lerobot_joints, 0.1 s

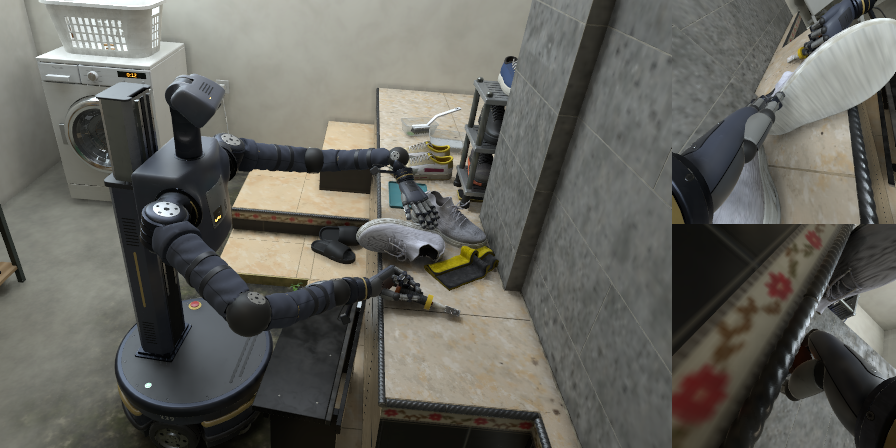R joints 77 38 -103 95 -37 -39 32, 705 -108 707, 98 -20 -2, 20 98 0, 12, tips 15 29 125, 24 63 126, 5 50 121, -10 43 56, -22 42 51. L joints 68 40 -49 64 95 -69 -44, 678 244 716, 11 -16 -98, -54 82 -19, 29, tips 56 -104 74, 27 -143 97, 4 -153 102, -18 -145 97, -40 -123 85. Torso joints 399. Base. Camera 588 -1182 1564, -9 85 -53, 99 14 6
{"right_j1.pos": 77.3, "right_j2.pos": 38.1, "right_j3.pos": -103.4, "right_j4.pos": 95.2, "right_j5.pos": -37.2, "right_j6.pos": -39.1, "right_j7.pos": 32.0, "right_grip.pos": 13, "right_thumb_x.pos": 15.4, "right_thumb_y.pos": 28.8, "right_thumb_z.pos": 124.9, "right_index_x.pos": 24.3, "right_index_y.pos": 63.0, "right_index_z.pos": 126.5, "right_middle_x.pos": 5.2, "right_middle_y.pos": 49.7, "right_middle_z.pos": 121.0, "right_ring_x.pos": -10.4, "right_ring_y.pos": 43.0, "right_ring_z.pos": 55.5, "right_little_x.pos": -22.3, "right_little_y.pos": 42.3, "right_little_z.pos": 50.5, "left_j1.pos": 68.1, "left_j2.pos": 40.1, "left_j3.pos": -48.7, "left_j4.pos": 64.2, "left_j5.pos": 95.0, "left_j6.pos": -69.3, "left_j7.pos": -44.2, "left_grip.pos": 30, "left_thumb_x.pos": 55.7, "left_thumb_y.pos": -104.0, "left_thumb_z.pos": 74.3, "left_index_x.pos": 26.7, "left_index_y.pos": -143.2, "left_index_z.pos": 96.7, "left_middle_x.pos": 4.5, "left_middle_y.pos": -153.1, "left_middle_z.pos": 101.7, "left_ring_x.pos": -17.9, "left_ring_y.pos": -145.0, "left_ring_z.pos": 97.2, "left_little_x.pos": -39.7, "left_little_y.pos": -122.6, "left_little_z.pos": 85.1, "t1.pos": 399.3, "forward.pos": 0.0, "left.pos": 0.0, "turn_left.pos": 0.0}

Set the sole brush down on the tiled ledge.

{"right_j1.pos": 77.3, "right_j2.pos": 38.0, "right_j3.pos": -103.4, "right_j4.pos": 95.0, "right_j5.pos": -36.1, "right_j6.pos": -38.6, "right_j7.pos": 31.9, "right_grip.pos": 20, "right_thumb_x.pos": 15.4, "right_thumb_y.pos": 24.8, "right_thumb_z.pos": 124.9, "right_index_x.pos": 24.3, "right_index_y.pos": 67.0, "right_index_z.pos": 126.5, "right_middle_x.pos": 5.2, "right_middle_y.pos": 54.7, "right_middle_z.pos": 122.0, "right_ring_x.pos": -10.7, "right_ring_y.pos": 42.3, "right_ring_z.pos": 55.9, "right_little_x.pos": -22.0, "right_little_y.pos": 42.4, "right_little_z.pos": 50.7, "left_j1.pos": 68.5, "left_j2.pos": 39.7, "left_j3.pos": -49.9, "left_j4.pos": 63.4, "left_j5.pos": 93.8, "left_j6.pos": -70.5, "left_j7.pos": -44.3, "left_grip.pos": 15, "left_thumb_x.pos": 55.8, "left_thumb_y.pos": -104.3, "left_thumb_z.pos": 74.5, "left_index_x.pos": 27.7, "left_index_y.pos": -128.2, "left_index_z.pos": 109.9, "left_middle_x.pos": 4.5, "left_middle_y.pos": -152.8, "left_middle_z.pos": 101.9, "left_ring_x.pos": -17.9, "left_ring_y.pos": -145.3, "left_ring_z.pos": 97.1, "left_little_x.pos": -39.6, "left_little_y.pos": -122.3, "left_little_z.pos": 85.4, "t1.pos": 398.9, "forward.pos": 0.0, "left.pos": 0.0, "turn_left.pos": 0.0}
